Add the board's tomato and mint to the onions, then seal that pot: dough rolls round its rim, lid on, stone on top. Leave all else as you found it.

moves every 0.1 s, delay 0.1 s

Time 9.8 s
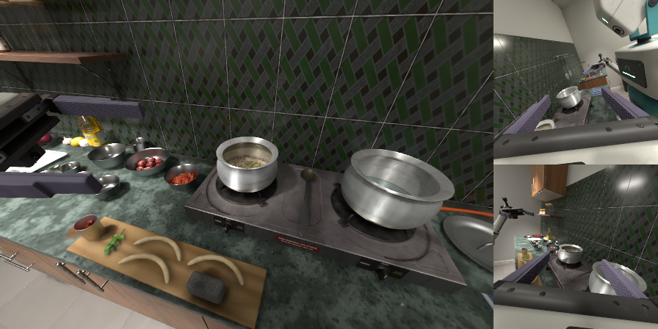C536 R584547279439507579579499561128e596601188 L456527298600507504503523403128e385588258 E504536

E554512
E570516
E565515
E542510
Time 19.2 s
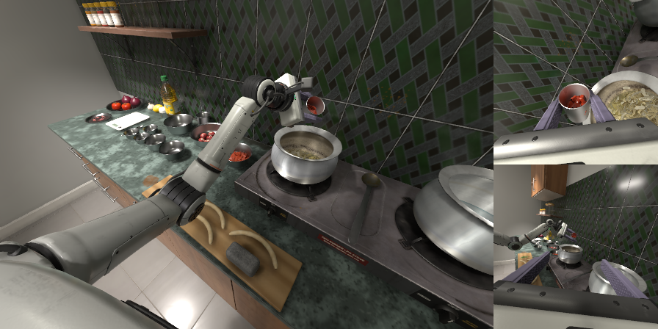C540 R597545248468507594595499532128e579599158 L554559385575540553514569429057e460577307 E523540

L500501500522510510500
L500502500526511512500
L500501500527511513500e485503502
L501502500528511513500
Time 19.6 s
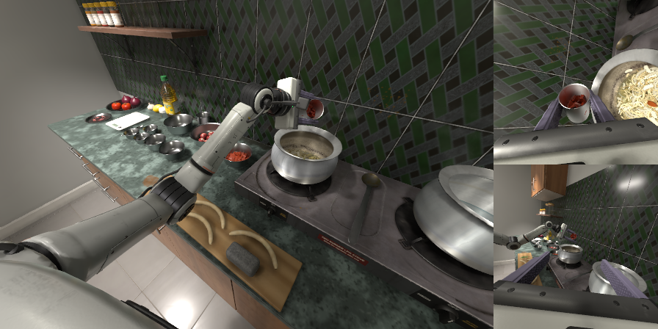C540 R597545248468507594595499532128e580599158 L554560385577533554490590458057e453578308 E523540

L501502500528510513500
L500502500527509513500
L500502500526508513500
L500501500526507512500
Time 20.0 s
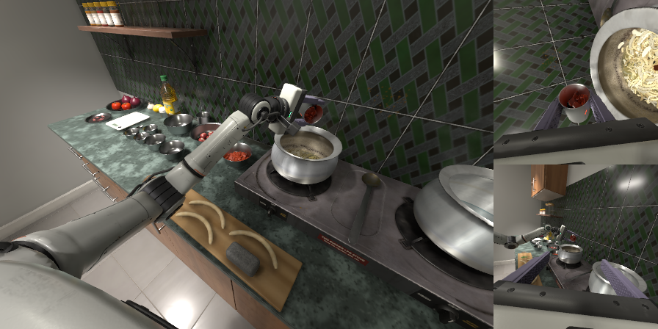C540 R597545248468507594595499532128e580599158 L555561385579527555471595496057e447578310 E523540

L500500500525506512500
L500500500524506512500
L500500500522506513500
L500500500521505513500
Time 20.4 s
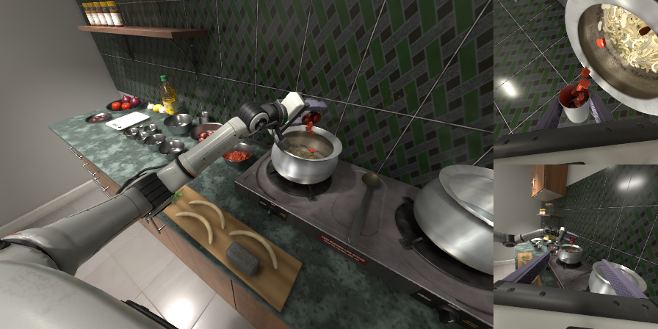C540 R597545248468507594595499532128e580599158 L555561385580520556455582535057e441576311 E523540

L500500500518504513500
L500500500516504511500
L500500500511503508500
L499500501507502505500
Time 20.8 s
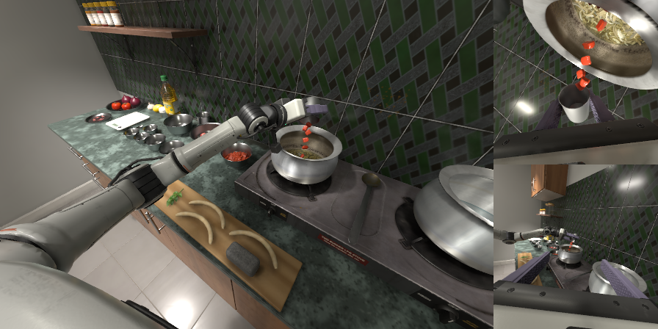C540 R597545248468507594595499532128e580599158 L555561385581519556445559559057e437572313 E523540

hold
L500500500501500501500
hold
hold
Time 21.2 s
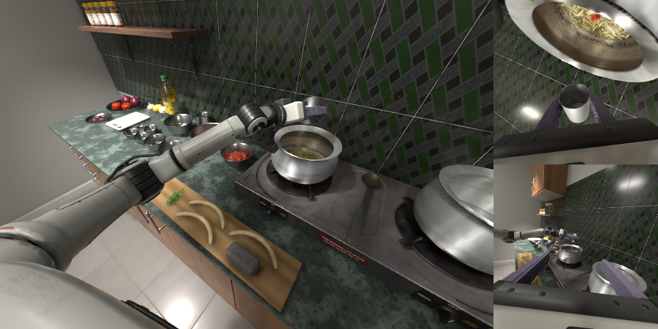C540 R597545248468507594595499532128e580599158 L554561385581519556443552564057e436570314 E523540

hold
L500500500497499498500
L500500500494498495500
L500500499489497492500
